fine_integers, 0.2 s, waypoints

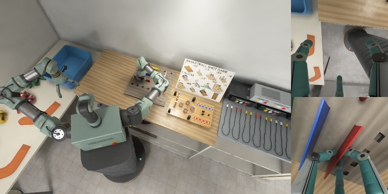R 541 -374 43, 0 0 -100, -83 55 0, 18, tips 0 -17 146, 15 9 147, -15 9 147. L 399 213 329, 0 0 -100, 0 -100 0, 142, tips 0 82 147, 71 -41 147, -71 -41 147. Base. Camera -330 -201 1277, 47 -11 -87, -24 -97 0
54089,-37409,4264,14829,-27659,-9,1829,0,-1736,14631,1460,850,14683,-1478,876,14662,39908,21328,32892,31414,11,-28,14210,0,8201,14657,7109,-4105,14653,-7109,-4104,14653,0,0,0

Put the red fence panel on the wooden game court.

54143,-37444,4306,14853,-27726,31,937,0,-1294,14633,970,555,14687,-1052,622,14679,39879,21316,32903,31410,12,-14,14210,0,8202,14656,7110,-4106,14652,-7110,-4104,14653,-1,-2,0
